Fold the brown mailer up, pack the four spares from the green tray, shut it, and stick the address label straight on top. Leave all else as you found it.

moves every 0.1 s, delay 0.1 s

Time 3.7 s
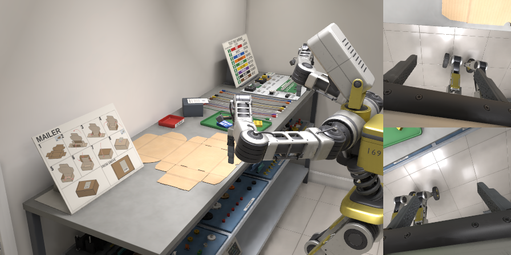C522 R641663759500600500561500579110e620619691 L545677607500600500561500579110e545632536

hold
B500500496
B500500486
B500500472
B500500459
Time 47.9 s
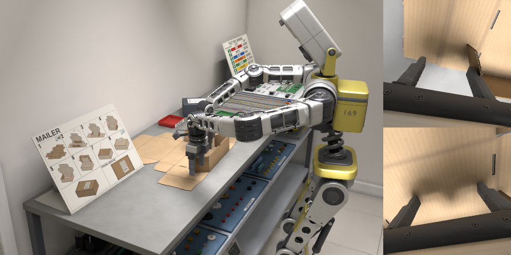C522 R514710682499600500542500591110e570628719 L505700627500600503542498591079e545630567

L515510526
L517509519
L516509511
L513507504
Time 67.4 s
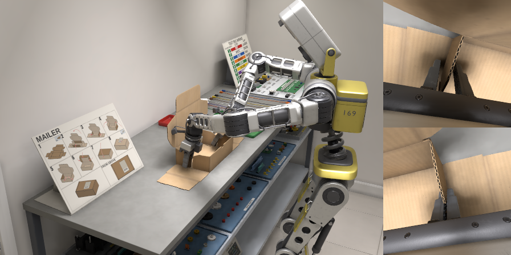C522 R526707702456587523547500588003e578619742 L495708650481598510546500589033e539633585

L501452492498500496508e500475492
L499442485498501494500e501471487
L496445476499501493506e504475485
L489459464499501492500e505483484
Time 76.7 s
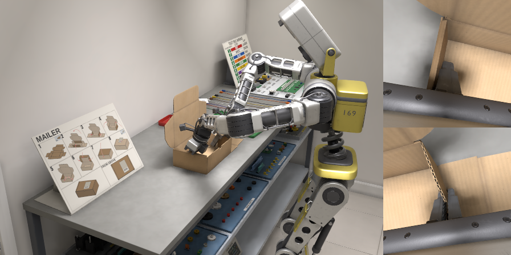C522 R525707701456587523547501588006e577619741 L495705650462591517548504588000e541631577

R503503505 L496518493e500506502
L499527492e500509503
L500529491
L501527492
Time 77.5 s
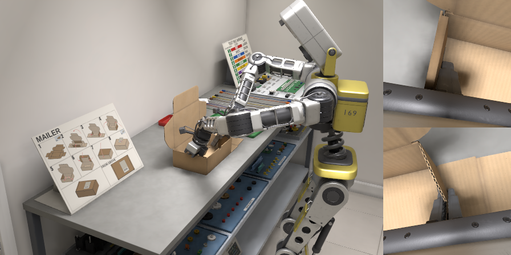C522 R525707701456587524548500588006e577619741 L495709650462591513547507588000e540632580

hold
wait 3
L504506507
L509488519
L515466525505500497500
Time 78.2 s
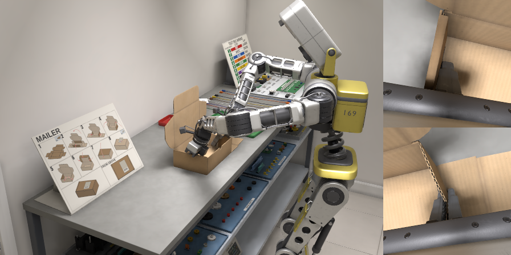C522 R526707701456587523547500588005e578619742 L497707653463592513547506588000e540632582

L517448517503500492540e498474500
L512442505500500491540e500469499
L504444496498500492540
L490464481498500494524
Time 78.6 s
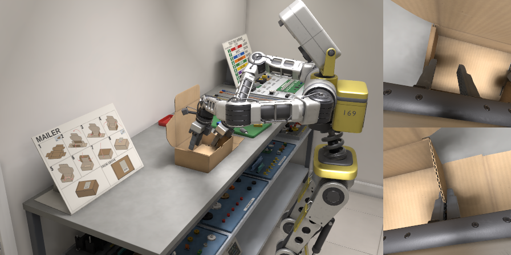C522 R526707701456587523547501588003e578619742 L502686656473595514547501588053e539623582

L479490469498500496500
L482514478
L492528494500500500492
L498534501e499513502
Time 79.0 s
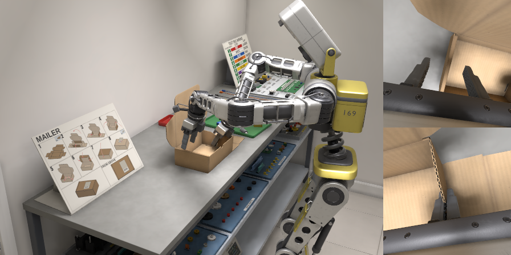C522 R526707702457587523548500588002e578619742 L496686647477597512547500588056e541623577

L500535500500500500474e499511503
L500533500
L500527501500500500470
L500516501
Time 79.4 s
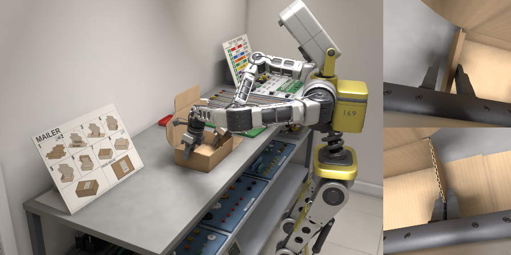C522 R526707701457587523548500588003e578619741 L496699649477597513548500588009e540628579

hold
hold
R501503502501499501523
hold
hold
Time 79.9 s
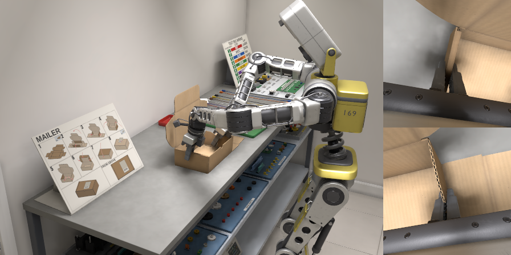C522 R526707702457587524548500588020e578619741 L496699649477596513548500588009e540628579

hold
R499500499500500500508
R501488496
R504473492500500500506
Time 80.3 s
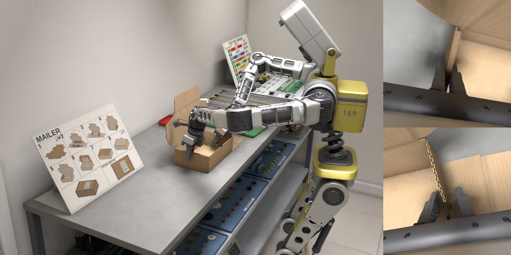C522 R526707702457587523548500588034e578619742 L496699649477596513548500588009e540628579

R511459490498500497500e507471504
R516452492497500494512e512467509
R517450500495500491500e518469515 L499510495
R516455509493500488500e524475523 L500510495
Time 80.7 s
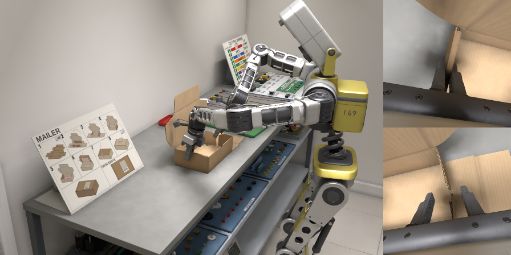C522 R532688698462590520547500588052e583605746 L496699648477596513548499588009e540628579

R517472526491499486500e530490533
R518491541489499485500e536505542
R519501548487499486500e539513542 L500510495
R518504548488499486500e537515535
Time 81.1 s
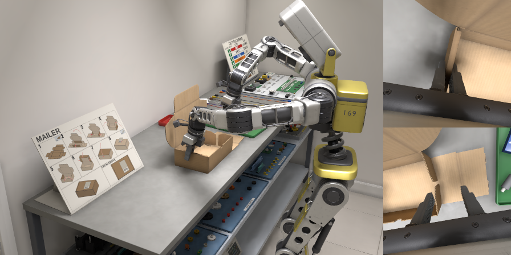C522 R539678709478597508547503588052e594603758 L496699648477596513548499588009e540628579

R513511545490499489500e529516525
R507521540493500492500
R503537525497500495500
R500549509
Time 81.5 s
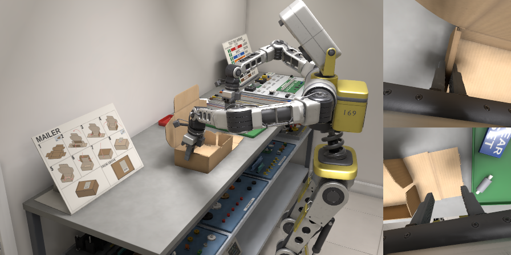C522 R545685731495600492547509588052e607613771 L496699648477596513547499588009e540628579

R498554501e488521496
R498551498e488521495
R499531498e492512496
R499510499e498504499
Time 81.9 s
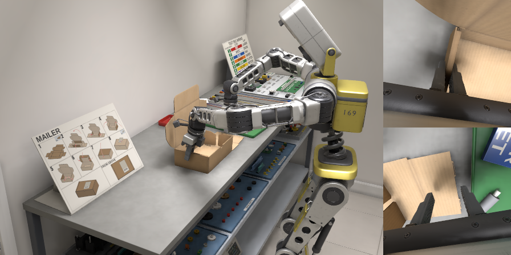C522 R545707731497600492547509588052e603621769 L496699648477596513547499588009e540628579

hold
hold
hold
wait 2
R500499500
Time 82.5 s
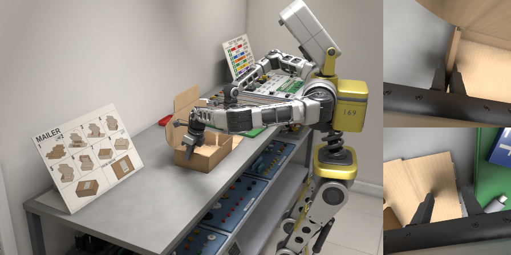C522 R545707731496600492547509588052e603621769 L496699648477596513547499588009e540628579

hold
hold
hold
R498507501
R497512502500501500500
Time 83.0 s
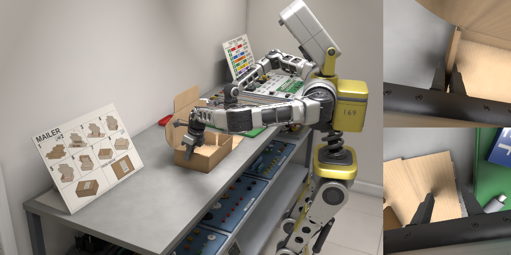C522 R545707731496600492547509588052e603621769 L496699648477596513547499588009e540628579

R497511500
R497506497
R495505493
R493504488
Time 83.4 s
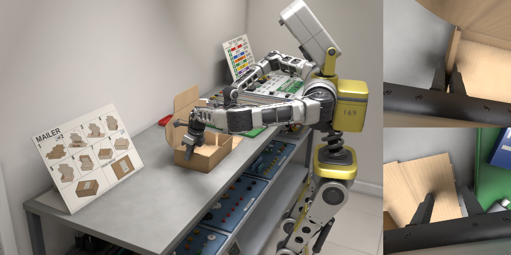C522 R545710732496600493548508587053e601623768 L496699648477596513547499588009e540628579

R492496488
R494486491
R495478493e501488500
R494476490e499486498
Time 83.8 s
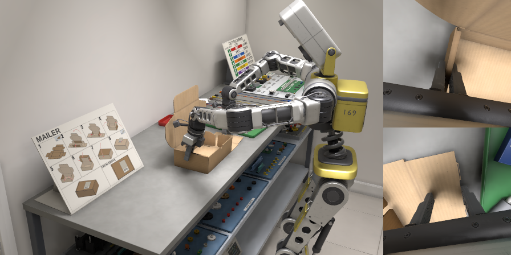C522 R543706729497600494548507587053e600620767 L495699648476596513547500588009e540628579

R492477486
R490478482498499501490
R489482481
R488488479498500500489
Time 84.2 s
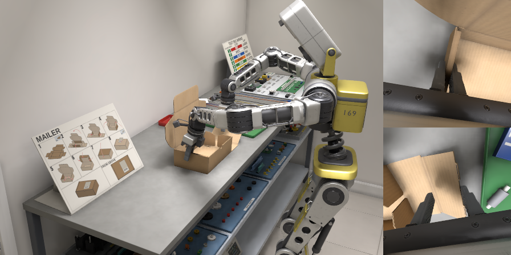C522 R541696724496600493548508588045e598616765 L495699647476596512547501588009e540628578

R487496477
R486505475499500501494
R488514477
R490523482498499500500
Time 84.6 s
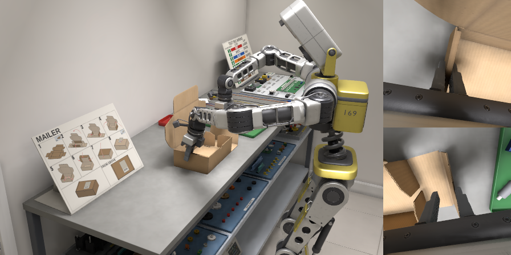C522 R536691715496600494548508587030e591615759 L495699647476596512547501588009e540628579

R495529491
R501534502500500499500e495513497
R508539516503500497500e501511502
R515543529507500495500
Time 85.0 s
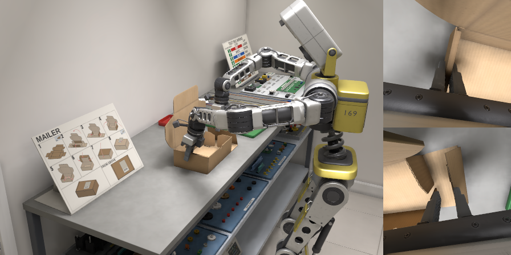C522 R532692709494599491547511587025e589616757 L495699647476596513547500588009e540628579

R497503503499500500500 L497502503499500500500
R494504498497500500500
R492491493499499503494
R501500497 L502502497
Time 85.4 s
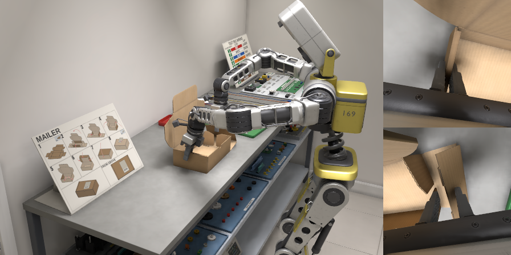C522 R532694711496599490548511587028e589617757 L494699648476596512547501588009e540628579

R499499498 L501502498500500499500
hold
R499500500500500500504
R502503505501500499500 L501505499
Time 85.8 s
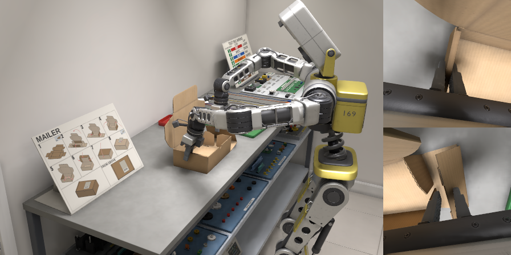C522 R532693710495599491547510588024e589616757 L495699647476596513547500588009e540628579

R505506512504499498500e501497501 L501507500
R507510516505499498500e501497501 L501508500
R506513515504500498500
R505515513503500498500
